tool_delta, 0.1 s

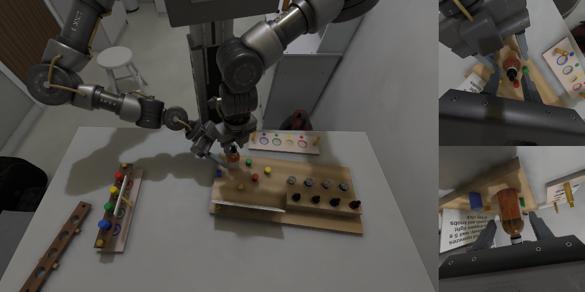R 24 588 343, 78 53 -33, 39 0 92, 66. L 37 534 338, 0 100 0, 86 0 50, 40. Base. Camera 666, -1 84 54, 100 1 0

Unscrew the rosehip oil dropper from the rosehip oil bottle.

R500501516500500500500 L499500510500500500500 B500500500
